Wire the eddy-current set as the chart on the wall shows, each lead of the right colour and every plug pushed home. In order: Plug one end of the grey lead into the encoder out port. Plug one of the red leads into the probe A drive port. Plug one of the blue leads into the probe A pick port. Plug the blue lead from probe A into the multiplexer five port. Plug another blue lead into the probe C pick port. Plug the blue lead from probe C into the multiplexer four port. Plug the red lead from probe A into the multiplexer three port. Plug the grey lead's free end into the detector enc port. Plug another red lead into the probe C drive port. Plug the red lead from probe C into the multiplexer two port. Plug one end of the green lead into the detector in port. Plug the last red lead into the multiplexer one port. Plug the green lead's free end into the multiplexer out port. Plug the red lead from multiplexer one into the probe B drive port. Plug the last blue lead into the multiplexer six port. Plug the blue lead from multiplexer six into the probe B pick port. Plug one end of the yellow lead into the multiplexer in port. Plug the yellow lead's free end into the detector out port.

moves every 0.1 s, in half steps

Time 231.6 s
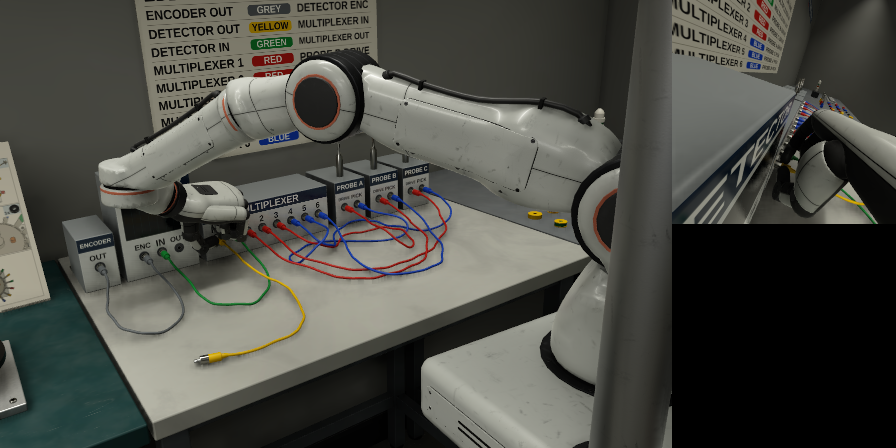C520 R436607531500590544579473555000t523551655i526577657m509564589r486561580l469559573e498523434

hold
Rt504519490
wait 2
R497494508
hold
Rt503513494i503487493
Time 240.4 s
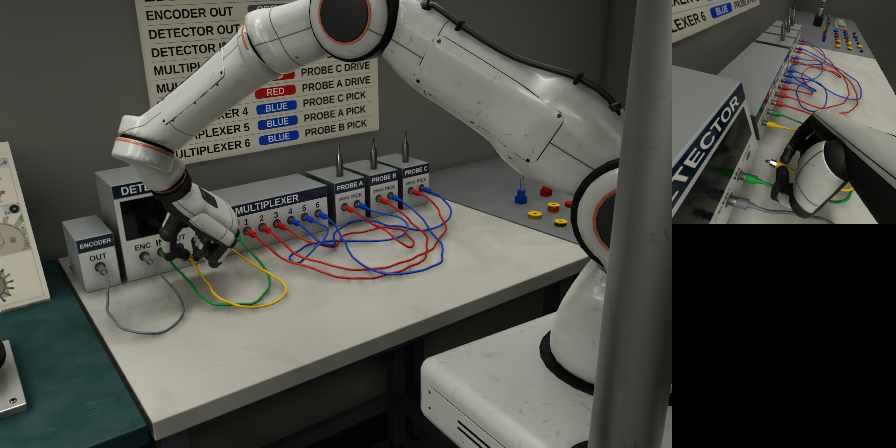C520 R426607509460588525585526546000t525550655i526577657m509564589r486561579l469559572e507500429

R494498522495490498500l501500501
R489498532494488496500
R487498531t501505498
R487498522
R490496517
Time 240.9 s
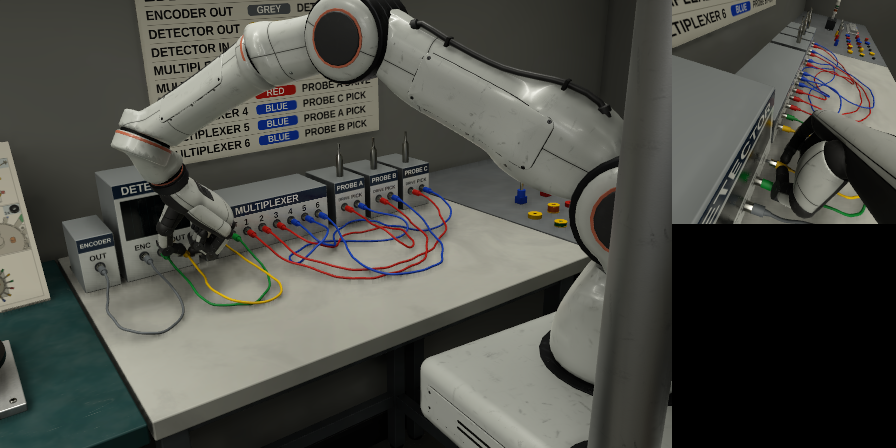C520 R422607516461590519583525550000t525550655i526577657m509564590r485561580l469559573e505506433

R494496511t501506497
R497498508t501505498i501496498
R498496505t501506497i501495497
Rt501507497i501494497
Rt502508497i501493497m500500499
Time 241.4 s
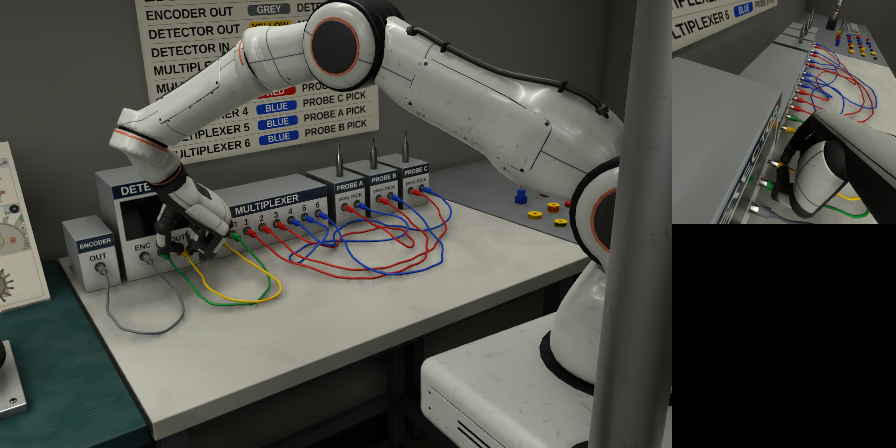C520 R421607518461590520583525550000t524551655i526577657m509564590r485561580l469559573e504508434

Ri501492496l500500499
Rt503509496i502491495
R500496504t503514493i503486492m500500501l501500500
R497496508t504519490i504482489l501500501
R495494509l501500500
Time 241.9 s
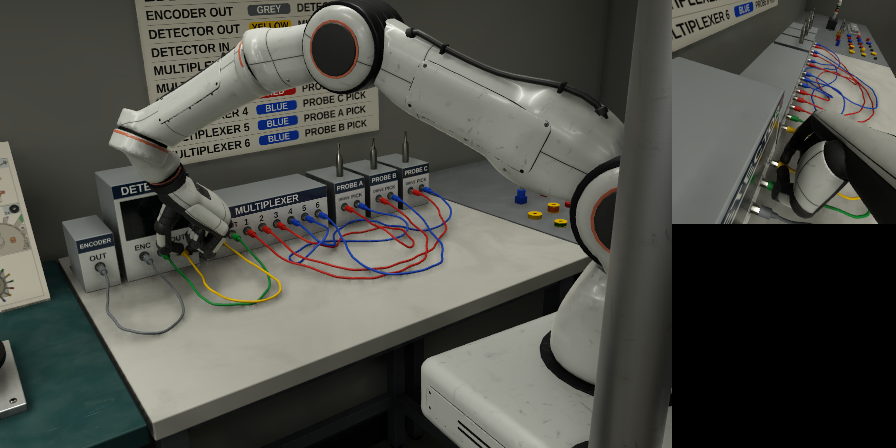C520 R421607518461590520583525550000t524551655i526577657m509564590r485561580l469559573e504509434

R494494511t504520491i504481489
R494494513m500500499
R493494514
R493494514
R496496510
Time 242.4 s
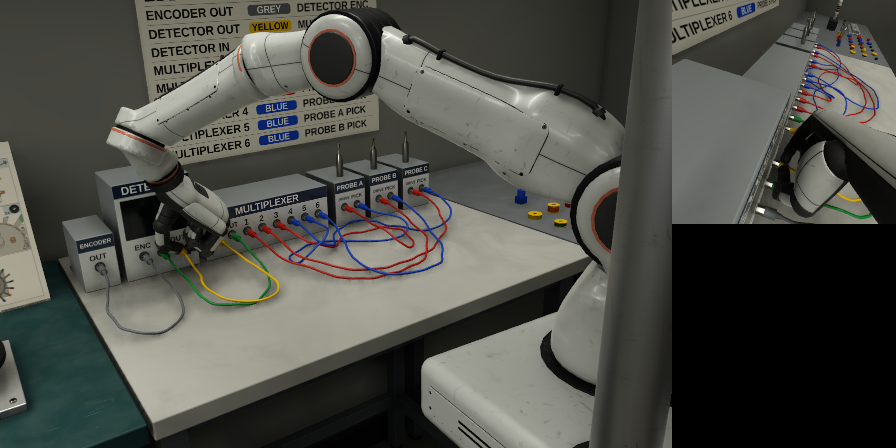C520 R420607519461590520583525550000t523552655i526577658m510564589r485561580l469559572e503511435

hold
R496496510t504518491i504481488
hold
hold
hold
R499496507t503509496i502490495
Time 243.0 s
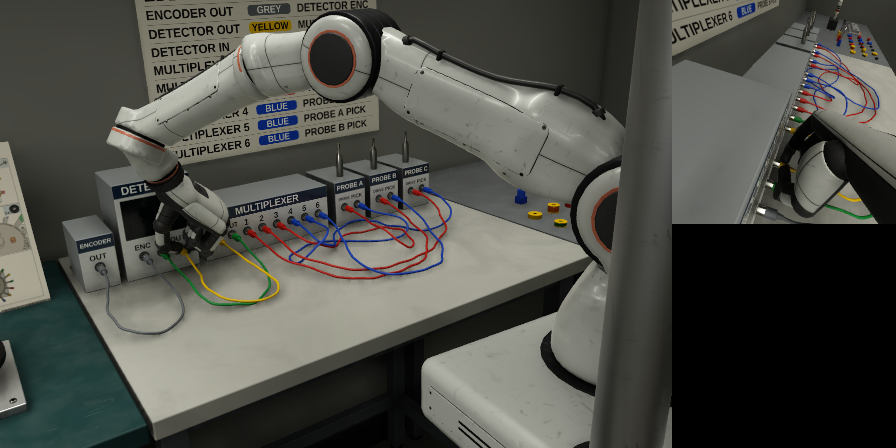C520 R419607520461590520583525550000t522552655i526577658m510564589r485561580l469559572e503512435

R500496504t501500500i500499500
R501496502t500499500i499501500
R502496499t500498500i499502500
R505492496t500498500i500503500
R510484494t500497500i500503500
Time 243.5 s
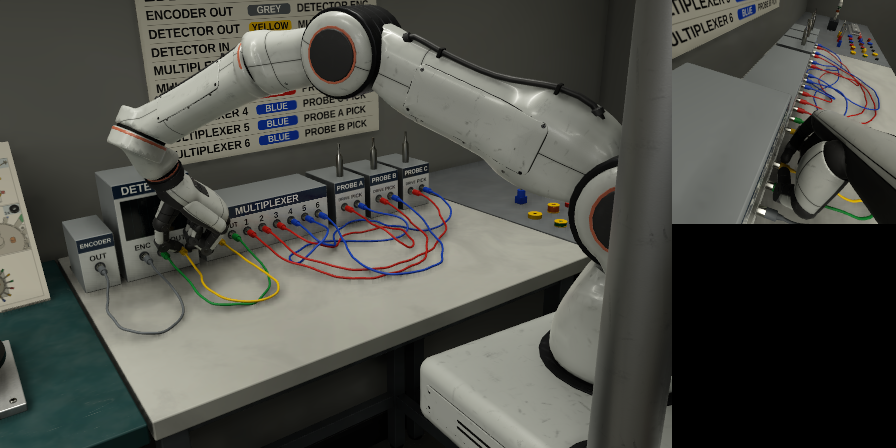C520 R419606520461590520583525550001t522550655i526579658m510564589r485561580l469559572e504511435

R519470488t501492500i499510499m500499506r500497504l501498504
R529456480t501488500i498514498m500499508r501496505l500498504
R536438466t501484501i498517499m499499508r501496506l501497508
R540428454t499486505i498514501m499500509r500499508
R538426444t500493503m499499508l501500505
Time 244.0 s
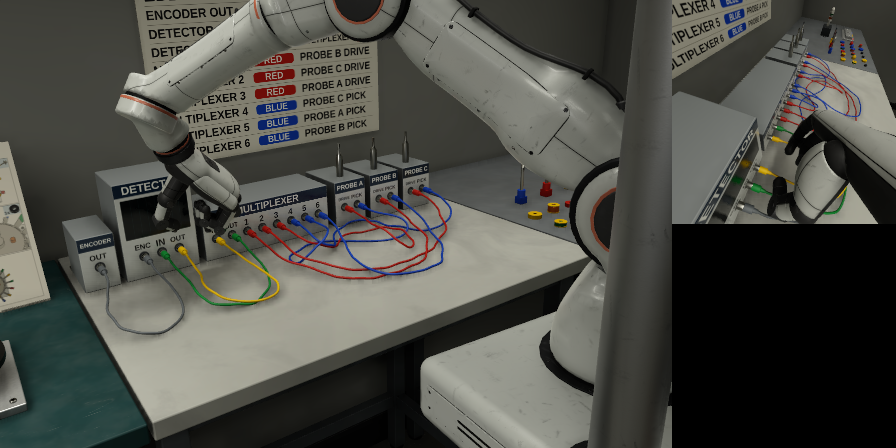C520 R428592511460589520583526550029t522531658i523601657m509562601r486557589l469556581e511495429

R535428438t500498500r500501505l501500502
R535430436m500500503r500500503l500500503
R534434439r500500503
R527446448l500500502
R521458461
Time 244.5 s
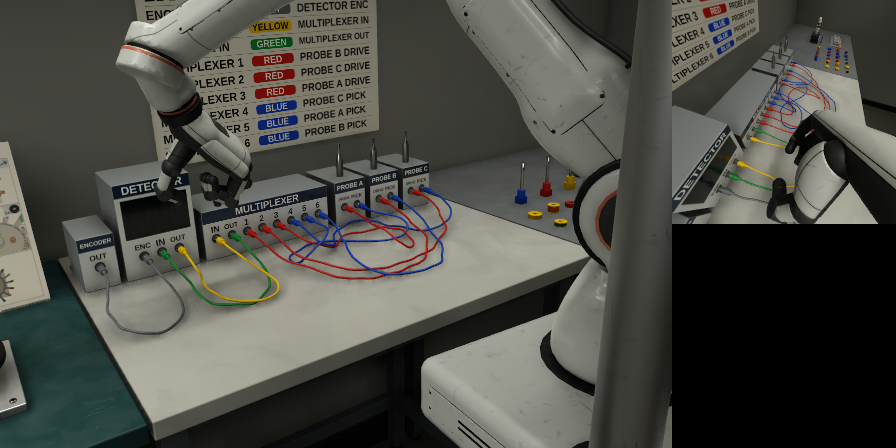C520 R436575496460589520583526550030t523530656i523602658m509562605r486557594l469556584e523478418

R511478480
R504492494
hold
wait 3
R504498498
R504496498
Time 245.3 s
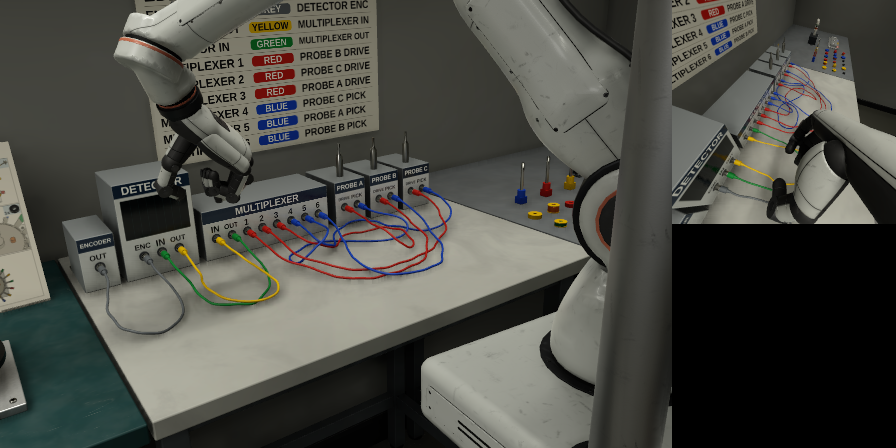C520 R436573494461590520583525550030t523530656i523602658m509562605r486557594l469556584e524477416

R504496498
hold
hold
hold
hold
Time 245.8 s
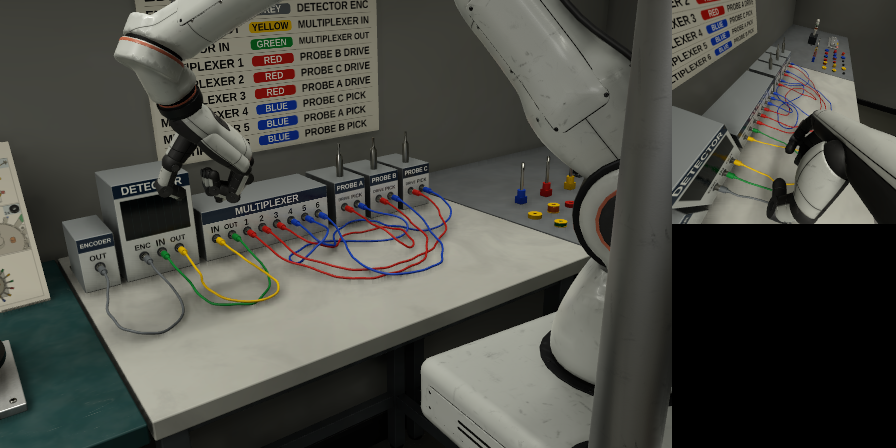C520 R437573494461590520583525550030t523530656i523602658m509562605r486557594l469556584e524477416

hold
hold
hold
hold
hold
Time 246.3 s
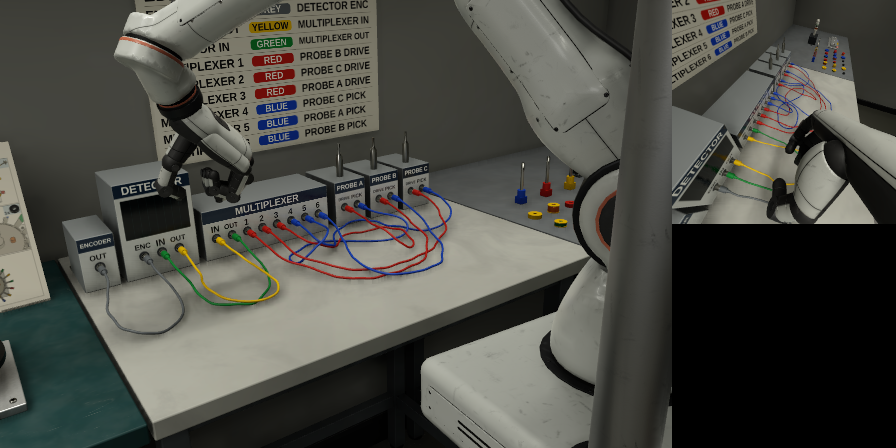C520 R437573494461590520583525550030t523530656i523602658m509562605r486557594l469556584e524477416

done
